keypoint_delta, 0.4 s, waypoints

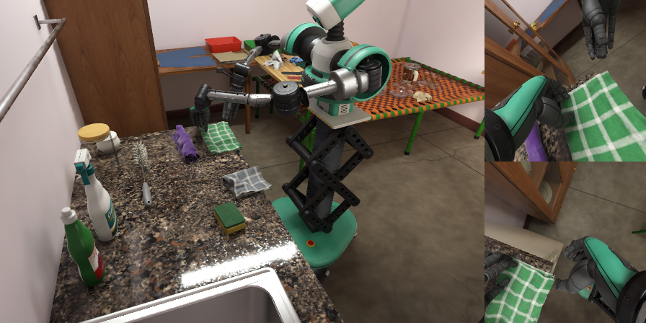R -82 663 1346, -20 67 -72, -25 67 70, 56, tips 14 11 124, 21 82 125, 4 83 125, -12 83 122, -28 85 109. L -176 667 1240, 0 100 1, 33 1 -94, 30, tips 15 -24 124, 21 -69 125, 4 -69 125, -13 -70 122, -28 -72 109. Base. Camera 826, -1 57 82, 100 1 0

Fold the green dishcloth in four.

R500500500501497497499503503t500500500i500500500m500500500r500500500l500500500 L500504500502499495499499504t500500500i500500500m500500500r500500500l501499500 B500500500
